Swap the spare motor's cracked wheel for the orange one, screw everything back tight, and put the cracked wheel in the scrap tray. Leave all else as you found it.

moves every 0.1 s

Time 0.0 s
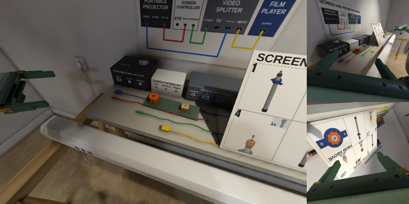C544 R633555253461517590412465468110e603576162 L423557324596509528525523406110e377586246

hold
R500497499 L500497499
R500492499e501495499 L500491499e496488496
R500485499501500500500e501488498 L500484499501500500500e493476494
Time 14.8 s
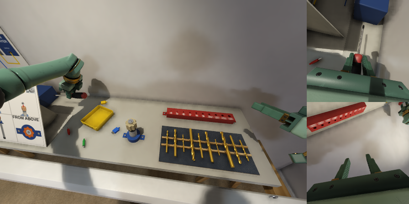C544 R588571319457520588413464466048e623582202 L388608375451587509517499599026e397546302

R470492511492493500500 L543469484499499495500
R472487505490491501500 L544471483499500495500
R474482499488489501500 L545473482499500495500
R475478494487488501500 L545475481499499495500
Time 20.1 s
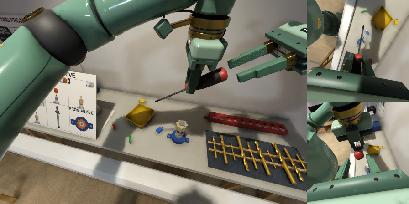C544 R547535311418556512513498599048e623554262 L525551314498600503513498599026e457518309

hold
hold
hold
hold
R490504503
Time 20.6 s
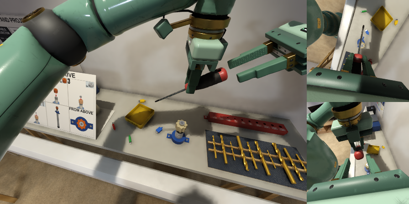C544 R547535311418556512513498599048e623554262 L525551314498600503513498599026e457518309

R481509506500500499500
R473515506
R470519504
R473518503
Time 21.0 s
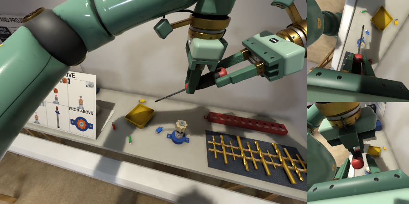C544 R536541313419557512513498599048e619557267 L525551314498600502513498599026e457518308

R480514502
R487509501
R493504500
hold
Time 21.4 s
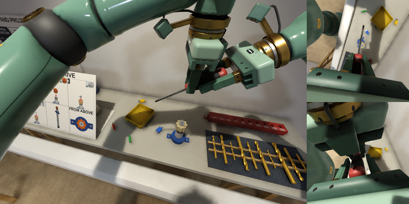C544 R530546315419557512513498599048e616560269 L525551314498600503513498599026e457518309

hold
R500500499500500500460
R500500499500500500460
R500499500500500500468
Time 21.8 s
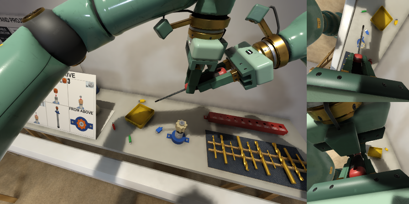C544 R530546314419557512513498599033e616560269 L525551314498600503513498599026e457518309

hold
L500499499500500500520
hold
hold
hold
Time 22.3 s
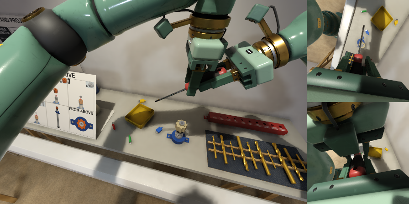C544 R530546315419557512513498599033e616560269 L525551314498600502513498599046e457518309

L499496499
L500478499
L497461499
L481462502
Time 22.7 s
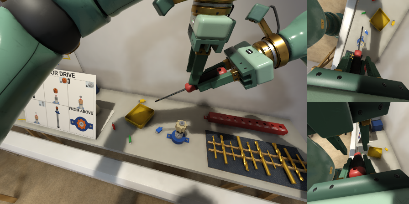C544 R530546314419557512513498599033e615560270 L523540314498600503513498599046e457511306

L466475507500504500500
L473489507500523500500
L490497502499544501500
L500499499499553502500
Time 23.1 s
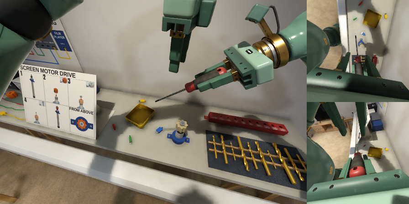C544 R530546314419557512513498599033e616560269 L515536317498600502554499584046e449505305

L502499498500554502500
L500499499500555501500e498495497
L499500500499555501500
L500500500499555501500
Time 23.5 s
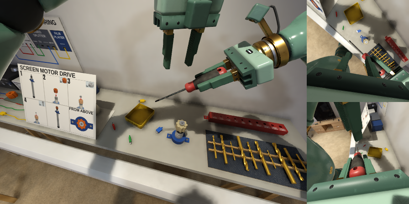C544 R530546314419557512513498599033e616560269 L515536317497600502598502517046e448502303

L501499499499555501500
L500499499499555501500
R500500500500501499500 L499502499500551500500
R499505502498502493500 L498517500504537496500
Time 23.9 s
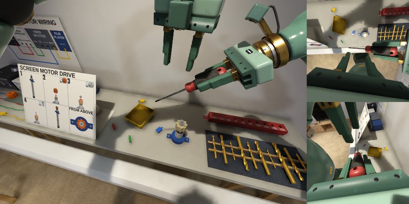C544 R530546315420559512514498599033e615560270 L515537317499600503582503443046e447499302

R498509505496504486500 L497533501508519491497e474531519
R497510506495505482500 L496539502509511488497
R498510506495505482500 L497540501508509488500
R499510505495505482500 L498539500508509488500
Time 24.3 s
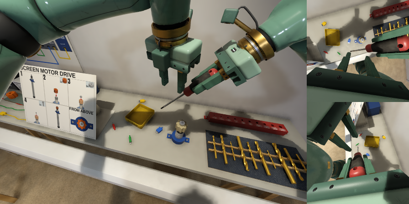C544 R529551317438578512521502598033e613550275 L514554317517598514570498429043e436514309

R500510504496505482500 L499539500509509488500
R500509505496505482500 L497539500509509488500
R499509505495505482500 L497540500508509488497
R499508505495505482500 L497539500508509488500
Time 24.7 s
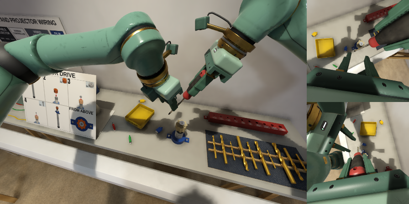C544 R529555320459591509528503596033e607539281 L513570317534591521561496421040e423531312

R500508504496505482500 L497539499509510489500
R500508504496505482500 L498539499509510489500
R500508504495505483500 L498538499509509488500
R500507505495505483500 L497539499509510488500
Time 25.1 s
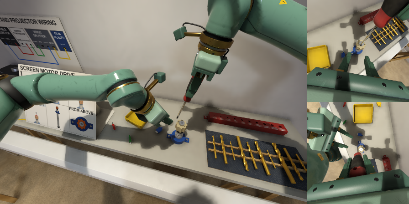C544 R529559322487599503537502593033e597529286 L512589317555579526546497411040e411549309

R500506504496505483500 L498539500508510489497
R500504502498503489500 L505538502507507491500
L512534505505504494500
R501500499 L511521504502502497500
